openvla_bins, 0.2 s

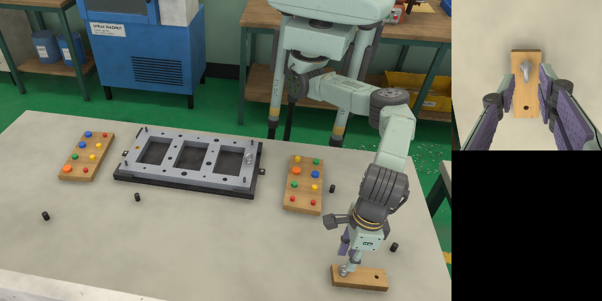R 287 248 807, -1 75 66, 11 -66 74, 28. Base. Camera 806, 1 -76 -66

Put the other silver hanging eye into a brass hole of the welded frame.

128 128 128 128 128 127 60 128 128 128
